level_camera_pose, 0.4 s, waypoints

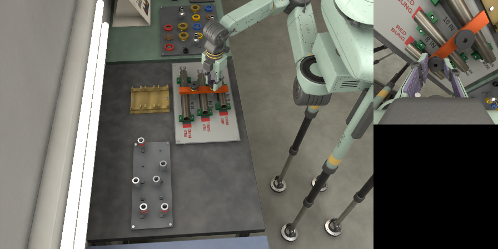R 98 1065 1008, 1 100 -1, -76 1 65, 34. Base. Camera 1165, -1 80 60, 100 1 0
R525766502501600499424501565034 B500500500

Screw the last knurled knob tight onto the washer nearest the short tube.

R524766502501600499411501545044
